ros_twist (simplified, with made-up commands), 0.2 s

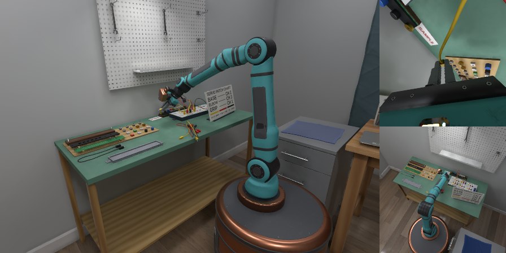R 774 114 860, 59 37 -72, -81 29 -51, 10. Base. Camera -418 1000 1252, 68 -65 -34, -70 -72 -2

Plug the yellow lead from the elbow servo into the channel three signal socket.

twist: {linear: {x: 0.014, y: -0.025, z: 0.092}, angular: {x: -0.56, y: -0.45, z: 0.14}}
gripper: {position: 0.007}
cmd_vel: {linear: {x: 0.000, y: 0.000}, angular: {z: 0.00}}
